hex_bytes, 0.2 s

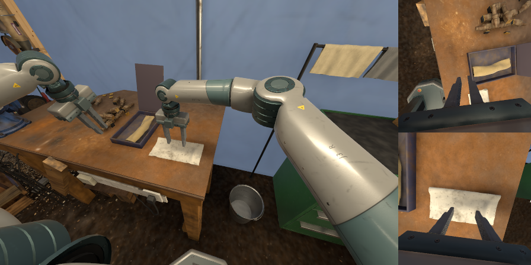R -107 478 457, 0 100 0, 97 -1 -25, 65. L -405 372 433, 6 98 20, 25 -21 95, 20. Base. Head 15 42. Camera 592, 0 67 74, 100 0 0

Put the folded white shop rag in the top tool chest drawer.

8137E18FF8008008007D6800800800800800800D81800800800800800
